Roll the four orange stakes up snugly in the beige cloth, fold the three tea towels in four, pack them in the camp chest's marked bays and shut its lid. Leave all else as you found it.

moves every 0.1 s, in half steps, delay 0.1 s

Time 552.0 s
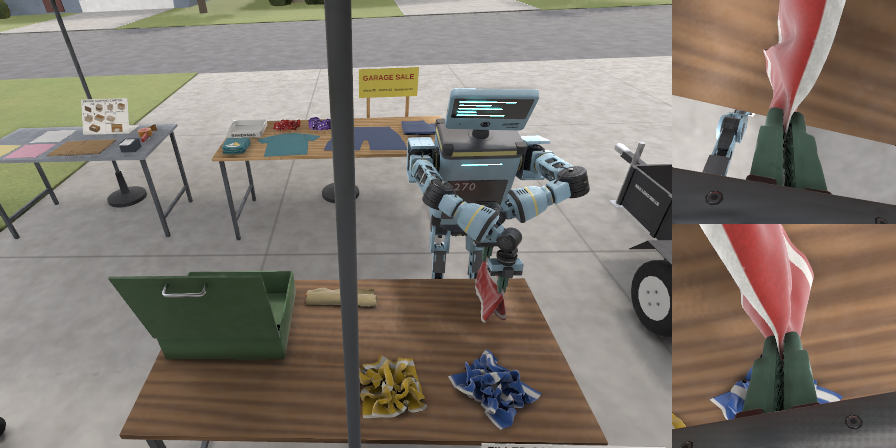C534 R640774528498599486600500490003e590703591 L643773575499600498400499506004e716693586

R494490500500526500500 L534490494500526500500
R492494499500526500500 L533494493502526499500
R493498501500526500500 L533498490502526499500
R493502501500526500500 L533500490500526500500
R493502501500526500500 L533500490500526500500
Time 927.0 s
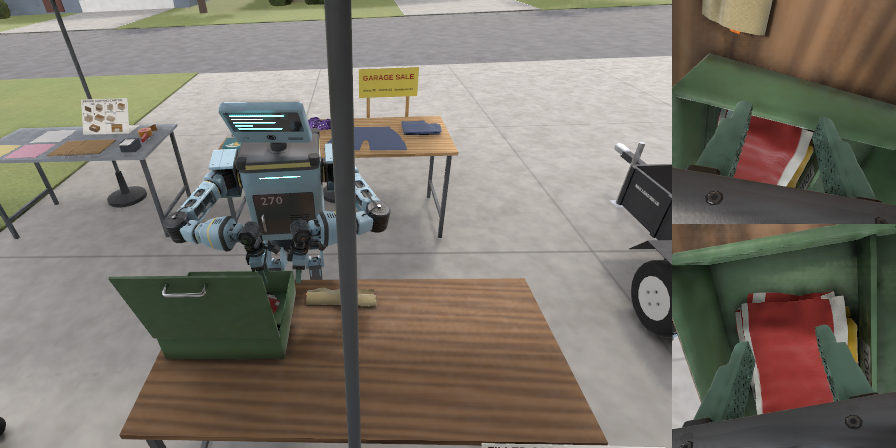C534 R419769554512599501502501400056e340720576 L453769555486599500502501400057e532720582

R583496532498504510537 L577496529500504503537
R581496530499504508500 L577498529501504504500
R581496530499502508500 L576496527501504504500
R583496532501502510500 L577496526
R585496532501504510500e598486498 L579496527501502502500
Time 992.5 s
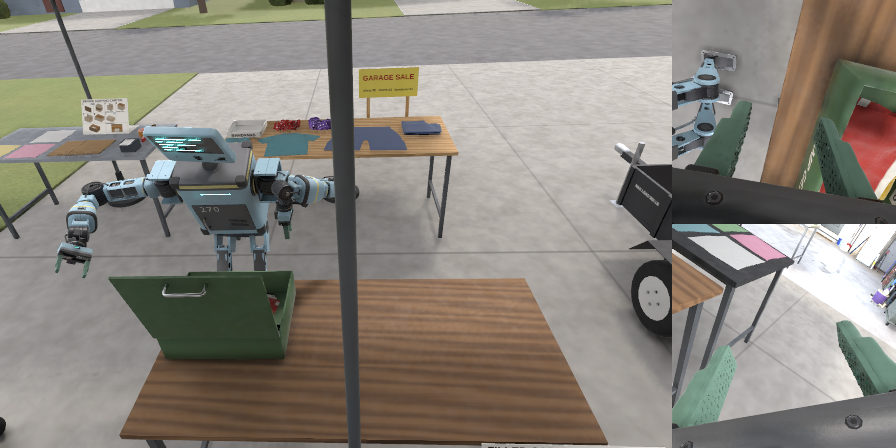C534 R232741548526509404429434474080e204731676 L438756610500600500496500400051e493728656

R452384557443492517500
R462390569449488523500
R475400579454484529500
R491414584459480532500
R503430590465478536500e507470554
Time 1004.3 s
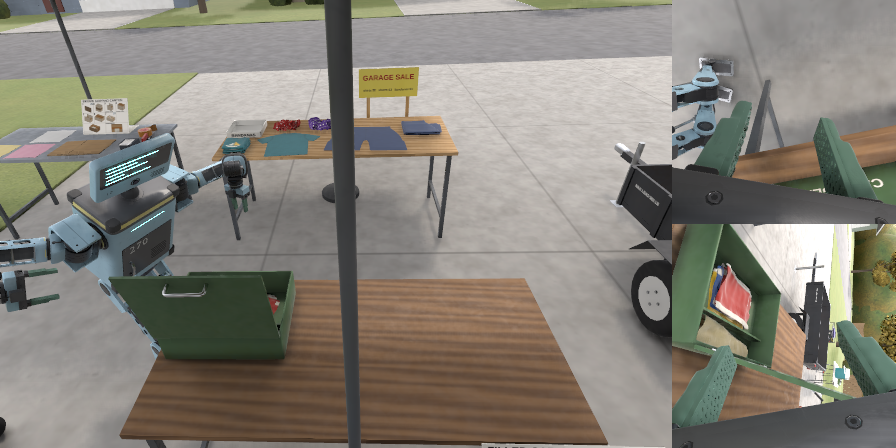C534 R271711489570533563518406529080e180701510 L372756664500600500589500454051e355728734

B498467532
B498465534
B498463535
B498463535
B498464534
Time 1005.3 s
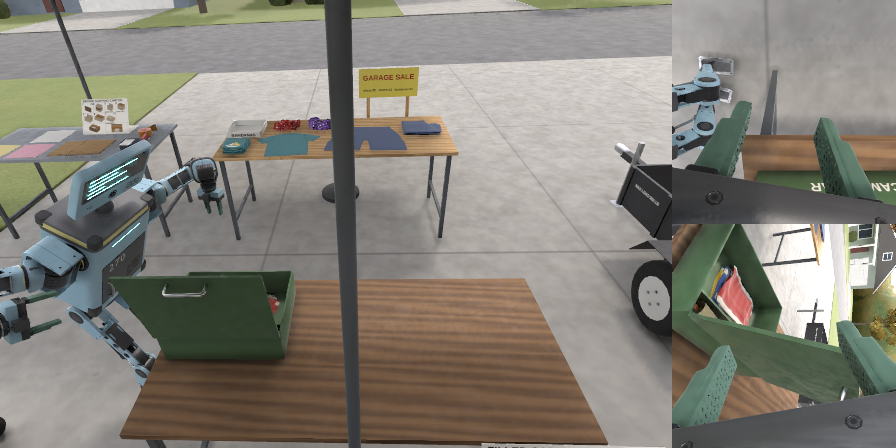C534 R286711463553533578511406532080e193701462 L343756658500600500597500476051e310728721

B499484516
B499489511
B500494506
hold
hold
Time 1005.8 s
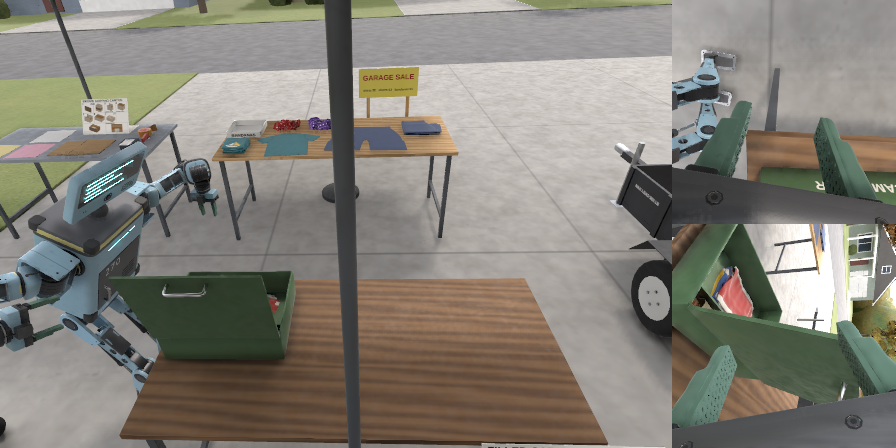C534 R289711460550533580510406533080e196701456 L339756656500600500598500479051e303728719

hold
hold
hold
R516500500504500499470
R535498501507500499500
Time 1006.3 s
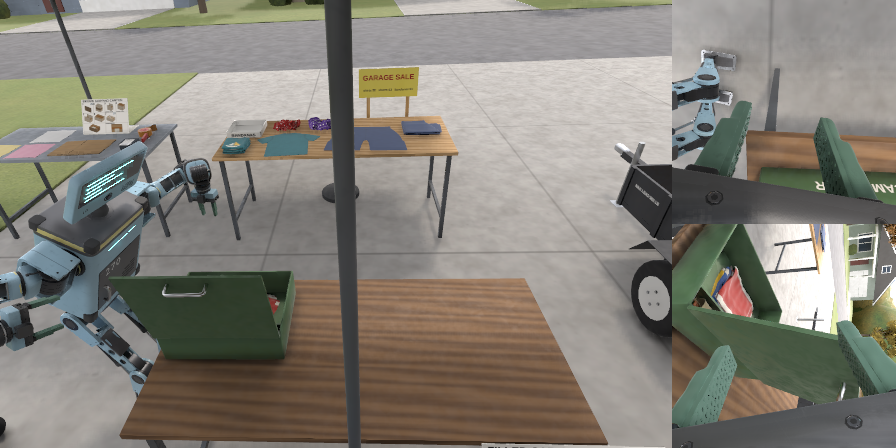C534 R290711460551533580510406532080e196701456 L339756656500600500598500479051e304728719

R557498502511500498500
R571498503516502497500
R576498503517502496500
R578496502517502496500
R577496500517502496500
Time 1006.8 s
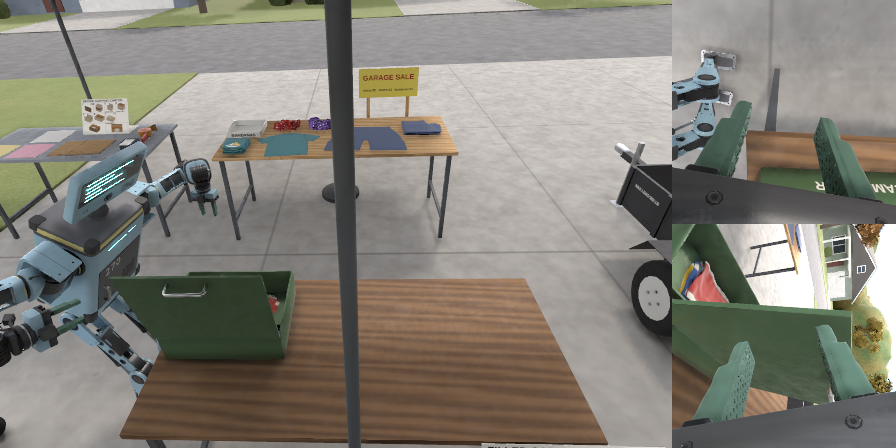C534 R309710460552519583507402519050e211708445 L339756656500600500598500479051e304728719

R577498500519502497500
R578498502519502497500
R576496503516502497500
R576496503516502497500
R577496500517502496500
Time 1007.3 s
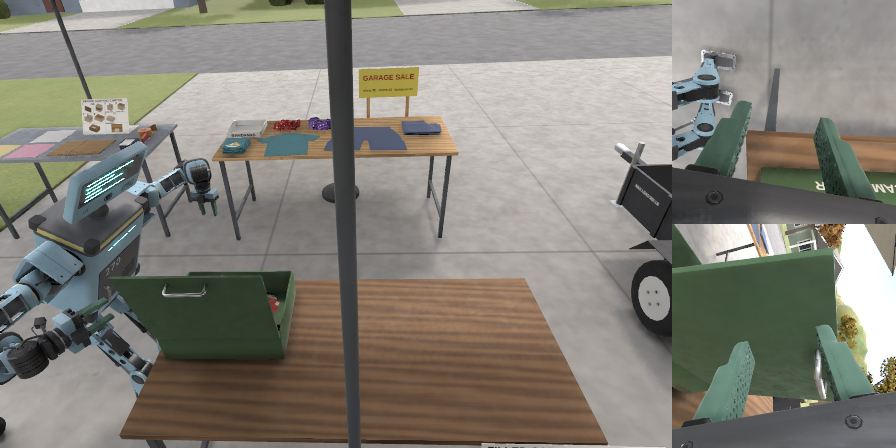C534 R328710461553506585504400504050e225721438 L339756656500600500598500479051e304728719

R577496500515502495500
R578494502513502497500
R576494503511500498500
R576496503509500498500
R578496502509502498500
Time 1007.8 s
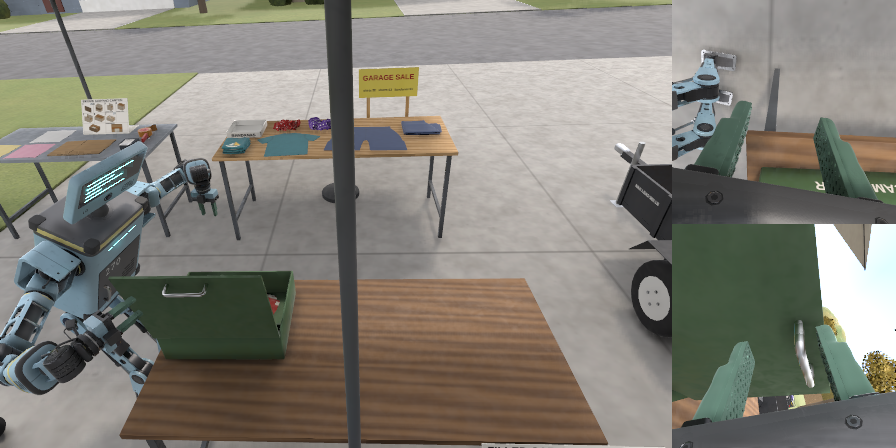C534 R351709461553493584501400491050e255742439 L339756656500600500598500479051e304728719

R576498503509502498500
R576496503509502498500
R574496503507502499500
R561496503507500499500
R544498502
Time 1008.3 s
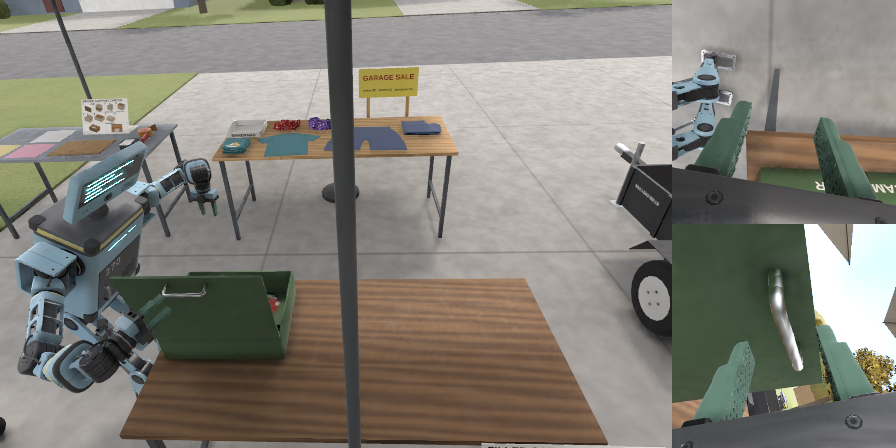C534 R369708461554486583500401484050e272744444 L339756656500600500598500479051e304728719

R524498500
hold
R499500498500502500500
hold
hold
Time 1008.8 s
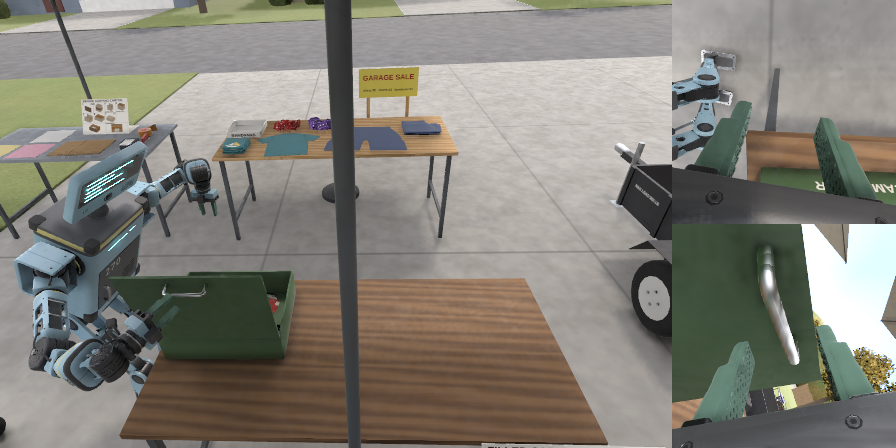C534 R373708461554485583499402483050e279743447 L339756656500600500598500479051e303728719

R505500506
R509498513
R515496524502500499500
R518494530
R520494533
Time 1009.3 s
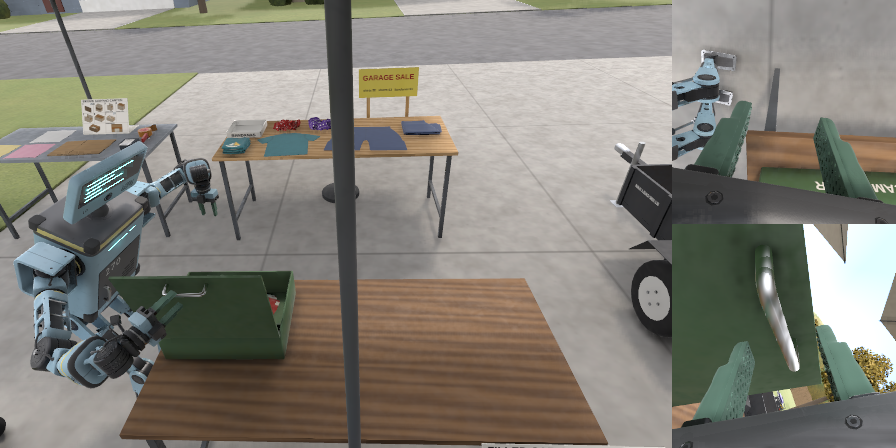C534 R376707466554484583499402482050e280743448 L339756656500600500598500479051e303728719

R519492531
R516494525
R511496519
R506498510
hold
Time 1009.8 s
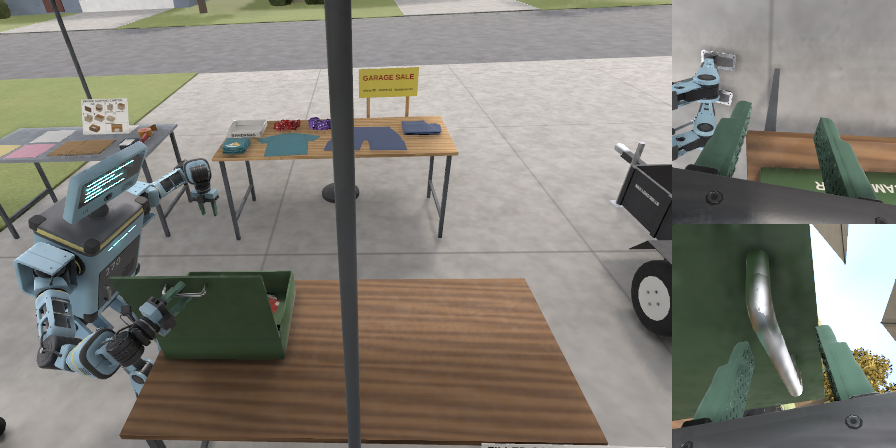C534 R380706472554484583499402482050e283743449 L339756656500600500598500479051e303728719

hold
R499502498500500500493
hold
R500500500500500500493
hold
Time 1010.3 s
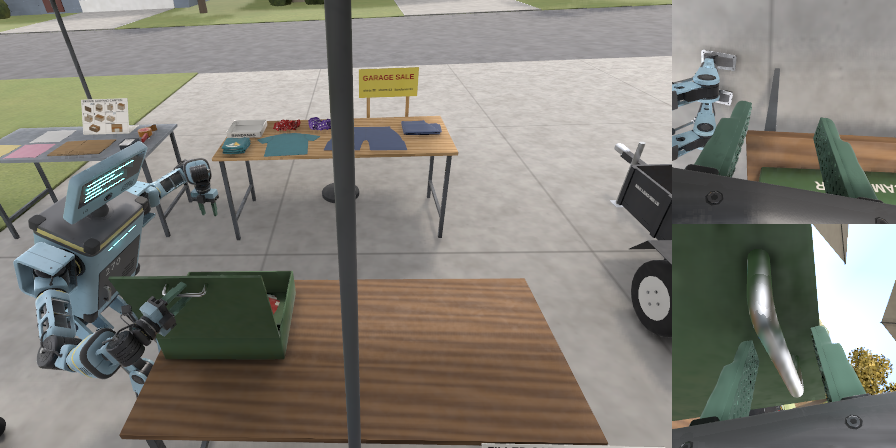C534 R380706472554484583499402482036e283744449 L339756656500600500598500479051e303728719

R500500500500500500493
hold
R500500500500500500493
hold
R500500500500500500493
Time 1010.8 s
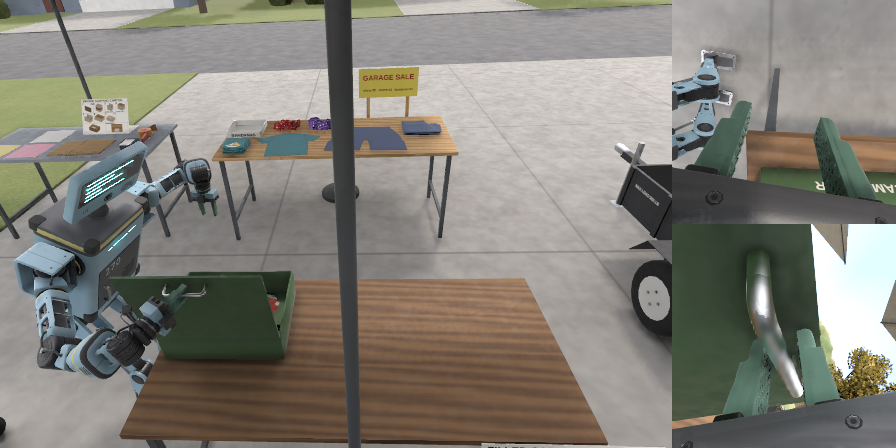C534 R380706472554484583499402482022e283744449 L339756656500600500598500479051e303728719

hold
R500500500500500500494
hold
R500500500500500500496
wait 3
R501498504
R502496511496500501500
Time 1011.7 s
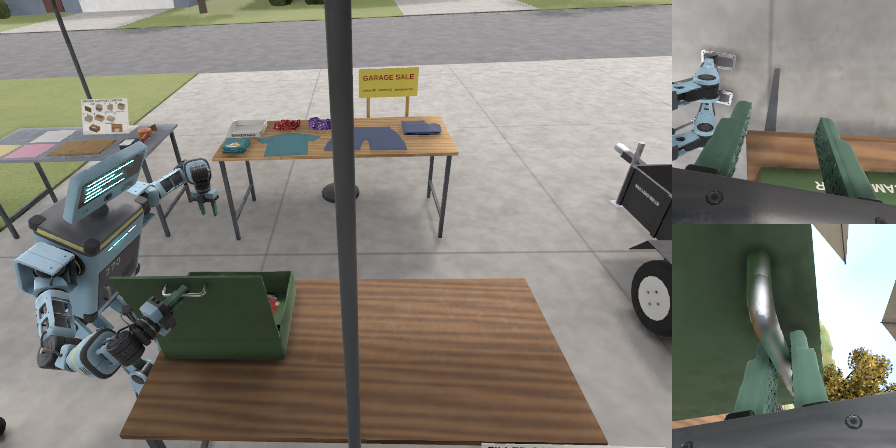C534 R380706472554484583499402482012e283744449 L339756656500600500598500479051e304728719

R501494523492500499500
R502492530490500501500
R501490538487500500500
R502490546484500500500
R503490556482500500500
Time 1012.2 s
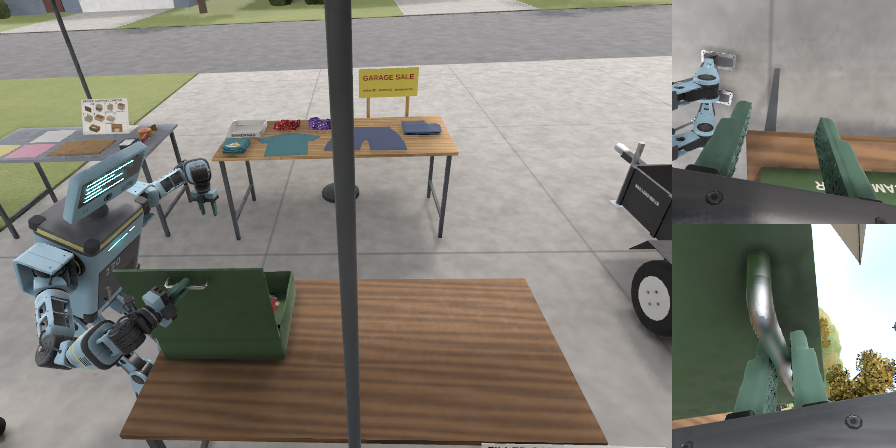C534 R380704480554494584500400493012e283741449 L339756656500600500598500479051e304728719

R501490562479500500500
R502492570477500501500
R501494572476498500500
R501498572476498500500
R501502572476498500500
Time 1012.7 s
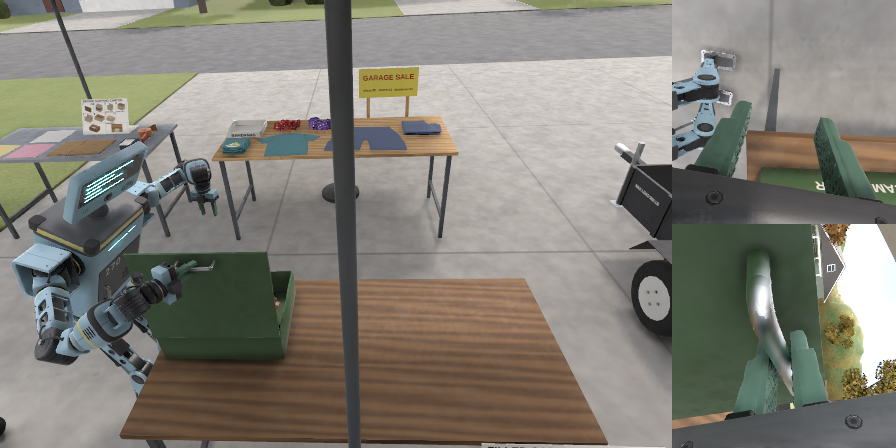C534 R381703499554513583501401515012e286735450 L339756656500600500598500479051e304728719

R501504572476498500500
R501508572476498500500
R501512572476500500500
R500514571476500500500
R500516571476498500500
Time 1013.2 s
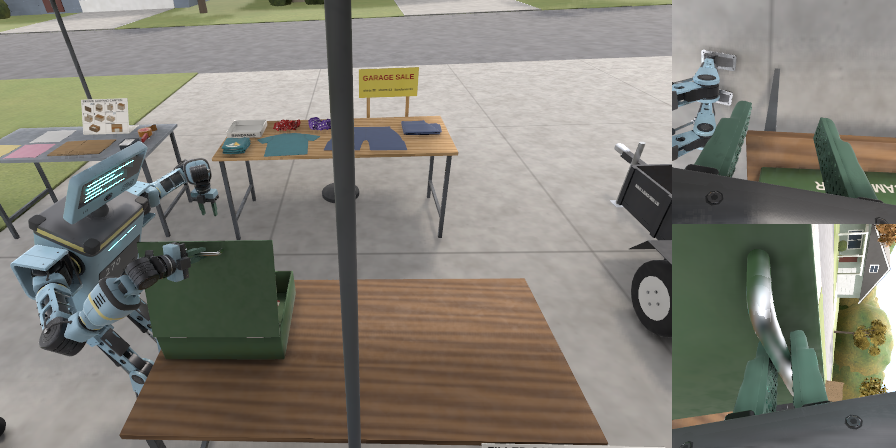C534 R382705516554531578502407536012e290729452 L339756656500600500598500479051e304728719

R500520568476498500500
R500524568476498500500
R499526567476498500500
R499530564476498500500
R499534564474498501500
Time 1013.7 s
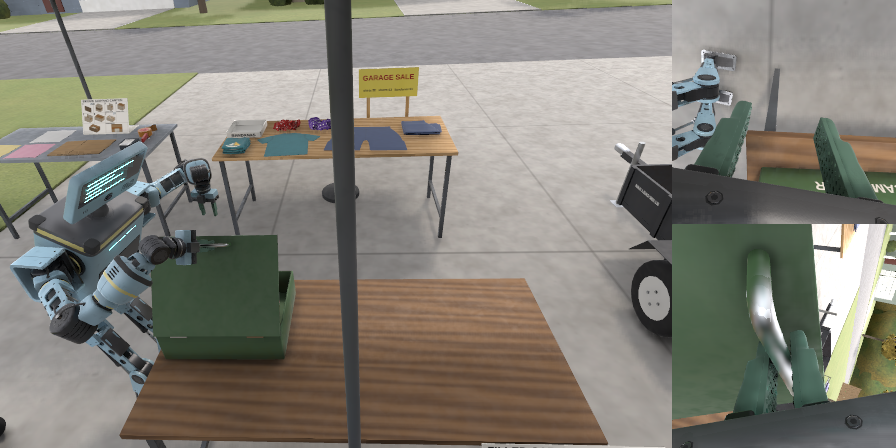C534 R383714536554551567503419559012e299721460 L339756656500600500598500479051e304728719

R498536562474498501500
R500540561476498500500
R500542558477498501500
R499546554477498501500
R499548554474498501500
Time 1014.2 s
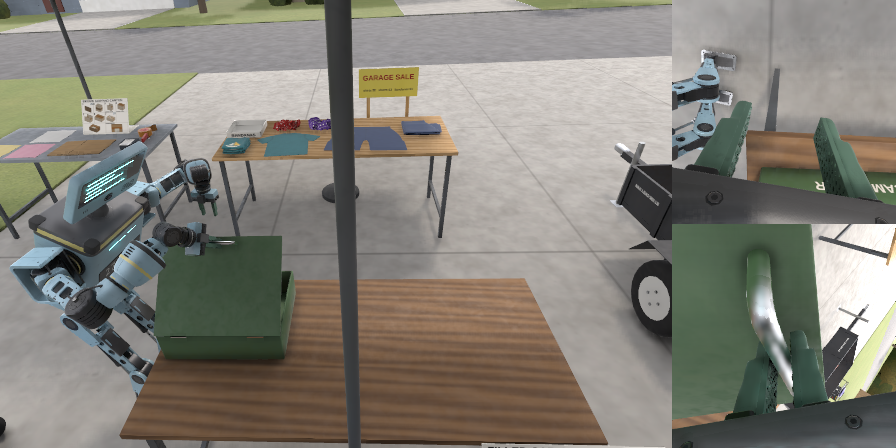C534 R384725552553566553504435576012e307716470 L339756656500600500598500479051e304728719

R499552551474498501500
R498554547474498501500
R498556544476498502500
R498558541476498502500
R498560538476498502500
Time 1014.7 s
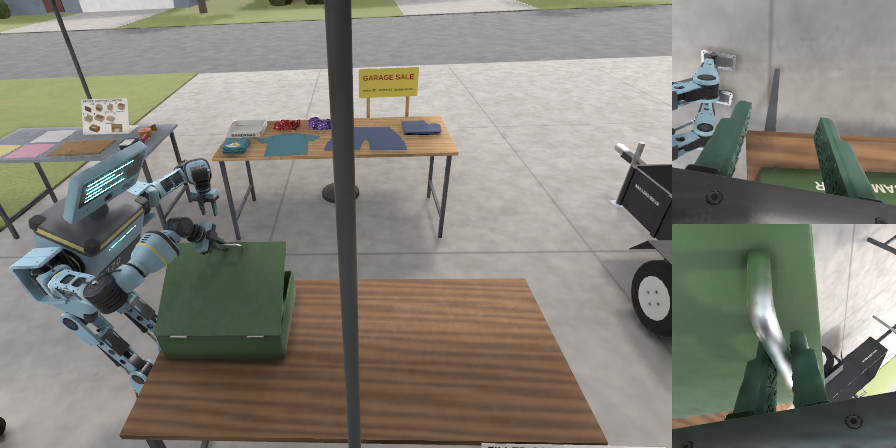C534 R385741565552578536505455589012e315714483 L339756656500600500598500479051e304728719

R499562535476498502500
R498562531477498501500
R498560525477498501500
R498558523479498503500
R499552517480498501500
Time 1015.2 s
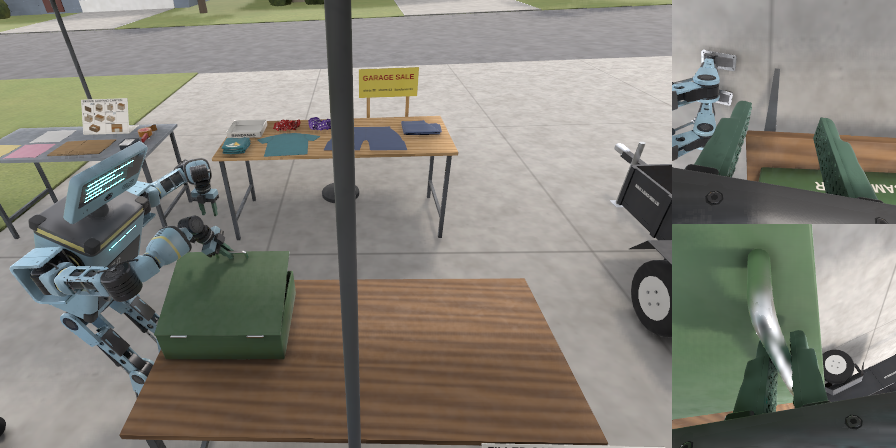C534 R385756573551584520505474597012e319715494 L339756656500600500598500479051e304728719

R499548514483500502500
R498542510486500502500
R498536507487498500500
R497530505490498501500
R498524504493498501500
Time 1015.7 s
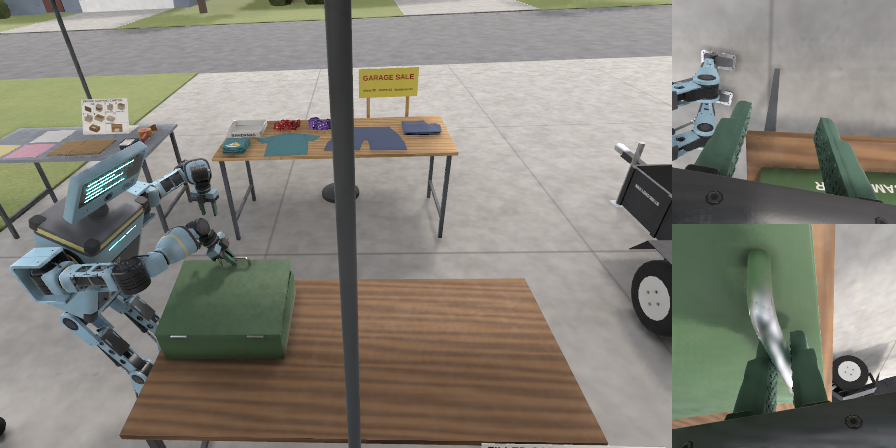C534 R386768576550586506505490599012e323718505 L339756657500600500598500479051e304728719

R498516501496500501500
hold
R497500497498500501500
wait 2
R499500498
R497504500497498500500
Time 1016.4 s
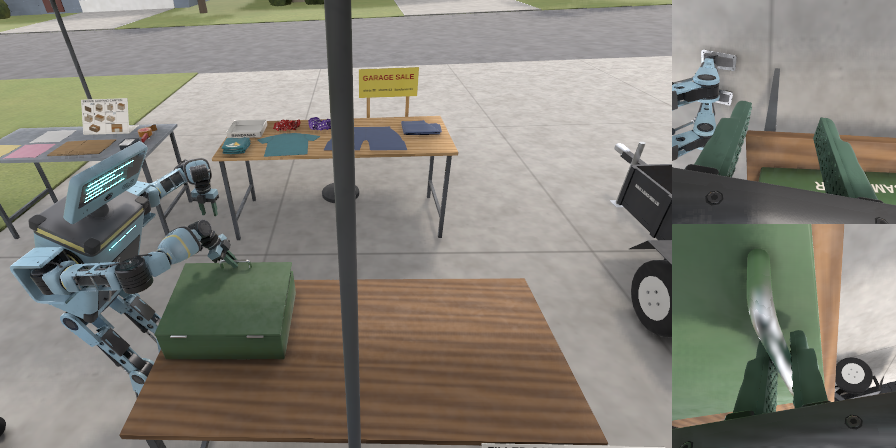C534 R386770577550586504505492600012e323719506 L339756657500600500598500479051e303728719

R497508500496498501500
R497510500496500501500
R497510500496500501500
R497510500
R497508500496498501500
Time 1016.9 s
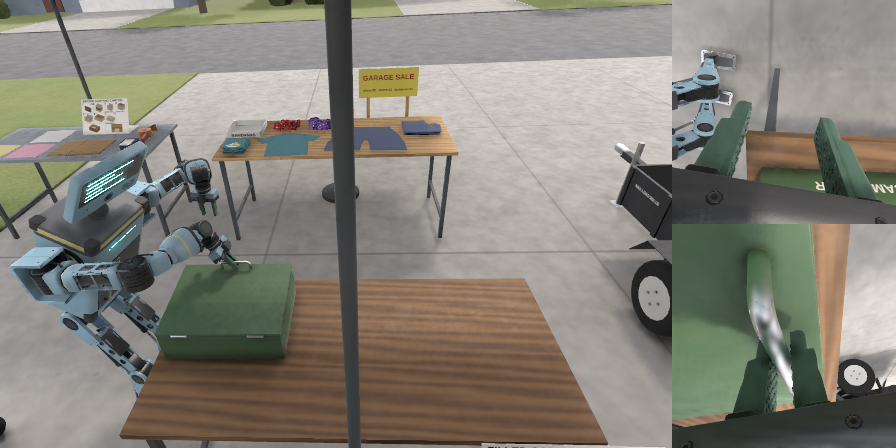C534 R386773577550587501505496600012e323720509 L339756657500600500598500479051e303728719

R497510500496498501500
R497510500496500501500
R497510500497500500500
R497510500497500500500
R497510500496500501500
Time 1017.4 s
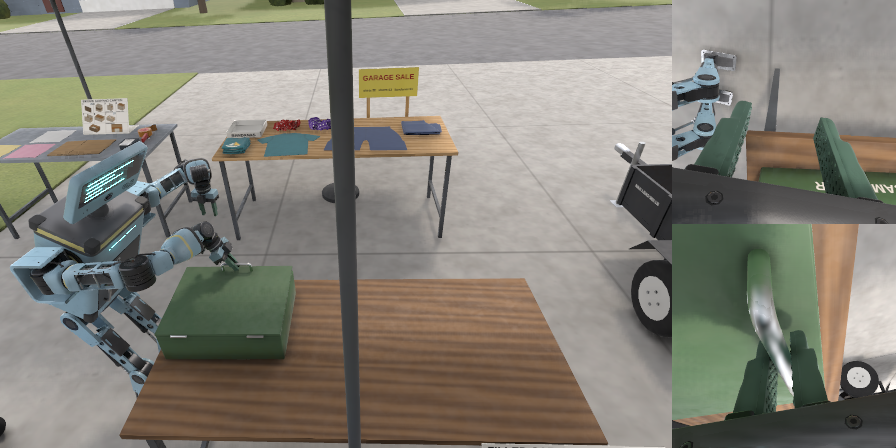C534 R386776578550587498505499600012e324720510 L339756657500600500598500479051e303728719

R497510500496498501500
R497510500496498501500
R497510500496500501500
R497510500496500501500
R497510500
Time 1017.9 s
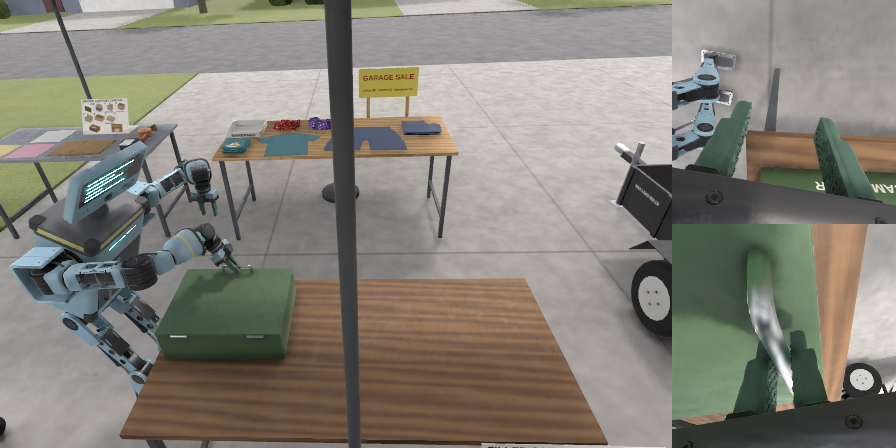C534 R386779578550587495505503600012e324722513 L339756656500600500598500479051e304728719

R497512500496498501500
R500496500500500500500
R499496498
hold
hold
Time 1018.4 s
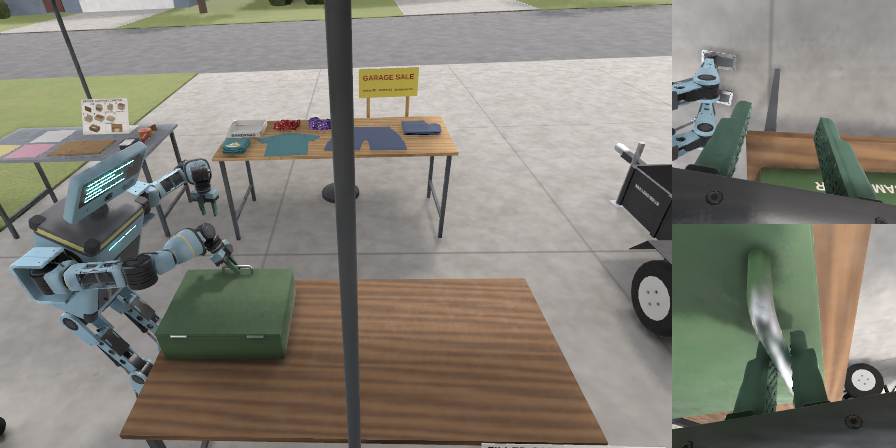C534 R386779578550587494506504600012e324722513 L339756656500600500598500479051e304728719

hold
hold
R500500500500500500540
R499500498498498501540
R497502500498498501540
R500502500500500500527
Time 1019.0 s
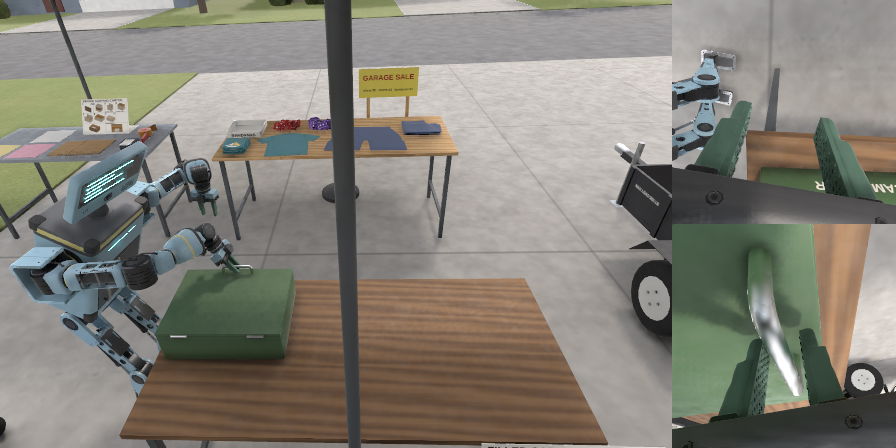C534 R385779578549587494505504600033e324722513 L339756656500600500598500479051e303728719

hold
hold
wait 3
R494492500
R487480500
R481466503
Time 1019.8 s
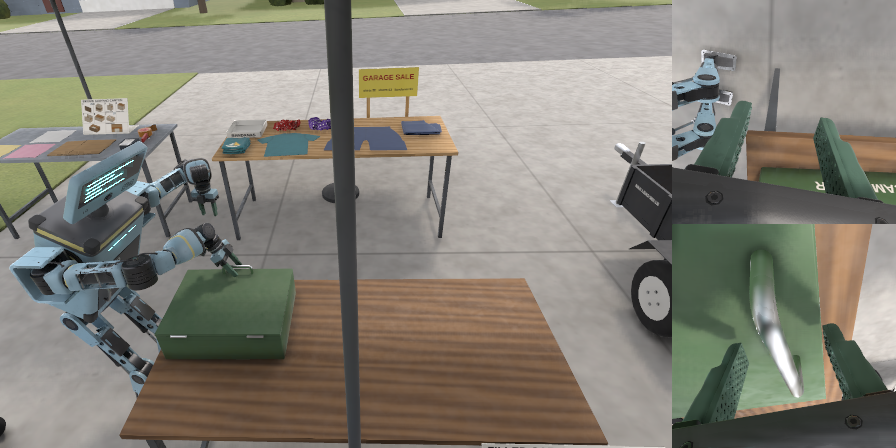C534 R385778578549587494505504600060e324721513 L339756656500600500598500479051e303728719

R474456504
R473450497
R475448490
R480448483
R480450477
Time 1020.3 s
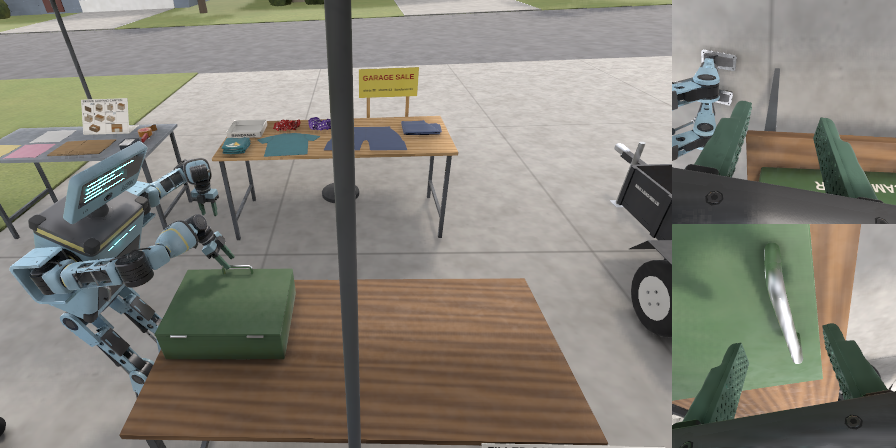C534 R379767577550587494505504600060e323715510 L339756656500600500598500479051e303728719

R482450473
R482450473
R484448475
R484450475
R486456478
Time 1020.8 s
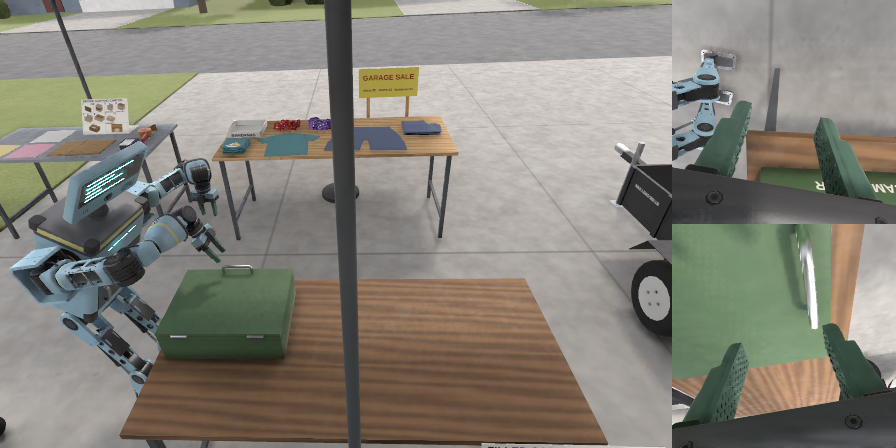C534 R374753571550587494505504600060e320707502 L339756656500600500598500479051e303728719

R490468482
R494482490
R497494497
hold
hold
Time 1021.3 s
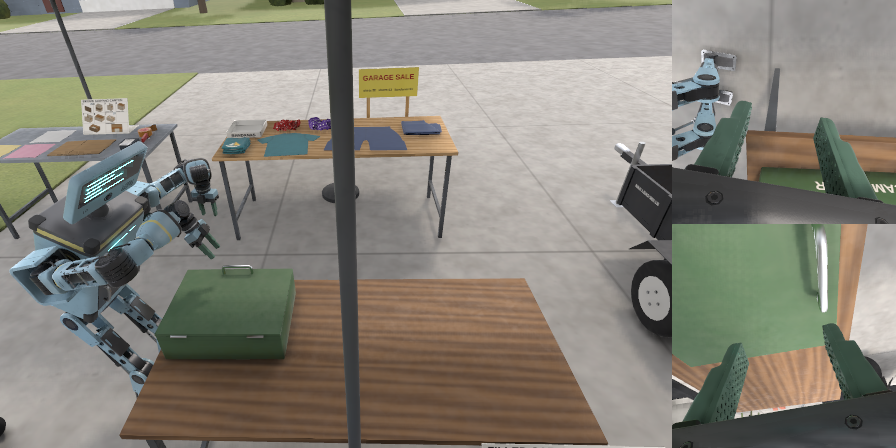C534 R371745567549587494505504600060e318704498 L339756656500600500598500479051e303728719

R500500500
hold
hold
hold
hold
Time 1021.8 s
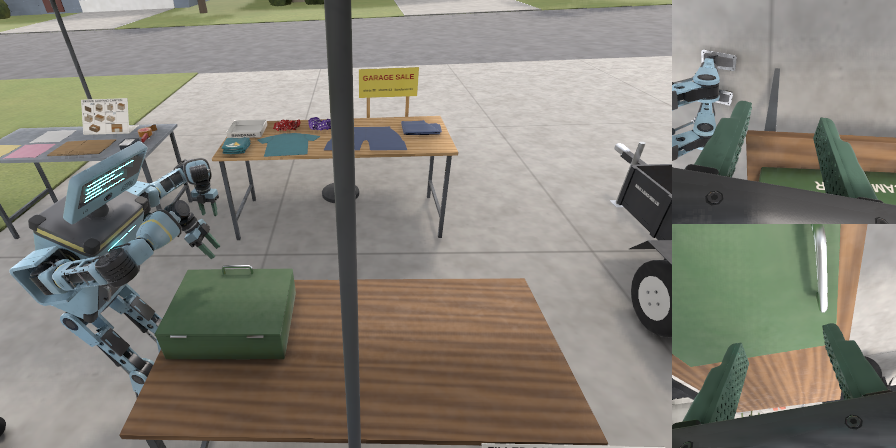C534 R371745567549587494505504600060e318703498 L339756656500600500598500479051e303728719

hold
hold
hold
